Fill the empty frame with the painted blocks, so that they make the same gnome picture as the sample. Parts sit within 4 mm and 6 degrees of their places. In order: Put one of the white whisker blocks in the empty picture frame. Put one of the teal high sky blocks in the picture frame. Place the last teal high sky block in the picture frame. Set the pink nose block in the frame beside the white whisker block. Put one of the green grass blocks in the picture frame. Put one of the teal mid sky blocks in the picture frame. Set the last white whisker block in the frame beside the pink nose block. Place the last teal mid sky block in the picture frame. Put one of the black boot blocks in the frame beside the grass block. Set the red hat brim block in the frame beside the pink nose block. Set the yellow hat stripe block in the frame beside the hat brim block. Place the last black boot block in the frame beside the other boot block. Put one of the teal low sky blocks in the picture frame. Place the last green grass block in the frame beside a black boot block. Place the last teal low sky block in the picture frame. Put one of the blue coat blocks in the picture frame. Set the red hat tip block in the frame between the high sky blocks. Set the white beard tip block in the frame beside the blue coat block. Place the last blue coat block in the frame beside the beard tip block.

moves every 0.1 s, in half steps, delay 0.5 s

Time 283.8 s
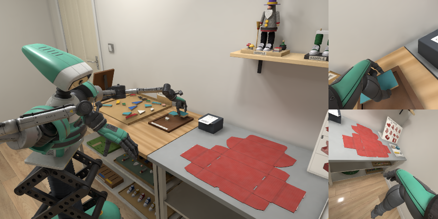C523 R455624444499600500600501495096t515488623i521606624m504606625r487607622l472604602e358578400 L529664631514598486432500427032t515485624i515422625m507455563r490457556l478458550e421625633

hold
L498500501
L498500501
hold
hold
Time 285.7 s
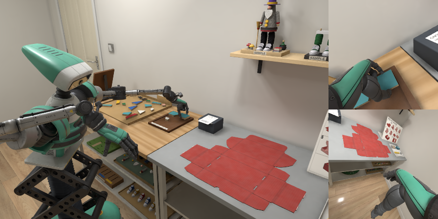C523 R455624444499600500600501495096t515488623i521606624m504606625r487607622l472604602e358578400 L531668630516597484429500430032t515485624i515422625m507455563r490457556l478458550e420626633

hold
hold
hold
hold
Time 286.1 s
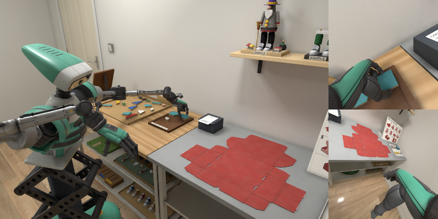C523 R455623444499600500600501495096t515488623i521606624m504606625r487607622l472604602e358578400 L531669631516597484429500430032t515485624i515422625m507455563r490457556l478458550e421626633

L499498498
hold
L500498500
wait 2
Lt500491499i501509499
Lt500497500i500503500
Lt500501500i500499500
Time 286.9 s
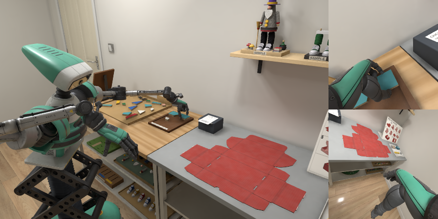C523 R455623444499600500600501495096t515488623i521606624m504606625r487607622l472604602e358578400 L531669630516597484429500430032t515485624i515422625m507455563r490457556l478458550e421626633

L500498500t500501500i500499500
Lt500502500i500498500
Lt500502500i500498500
Lt500503500i500497500
Lm500501504r500501502l500501501
Lm500502507r500502506l501502505
Lm500502508r500501504l500502504
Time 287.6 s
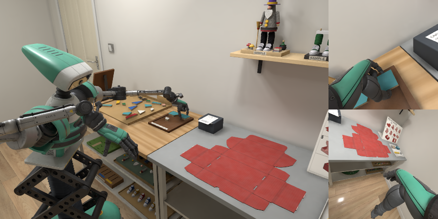C523 R455623444499600500600501495096t515488623i521606624m504606625r487607622l472604602e358578400 L531669630516597484429500430035t515487624i515420625m507455563r490457556l478458550e421626632

Lm500500506r500503504l501501506
Lm500499504r500502504
Lm500499503l501501504
Ll500500502
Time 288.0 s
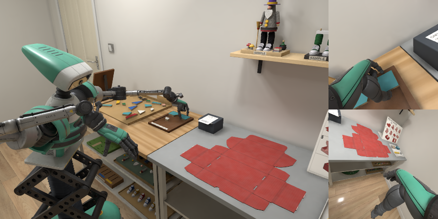C523 R455623444499600500600501495096t515488623i521606624m504606625r487607622l472604602e358578400 L531669630516597484429500430038t515490624i515417625m507456565r490458557l478459551e421626632

Lr500500502
Ll500500501
L500488500r500499501
L500466500r500499501
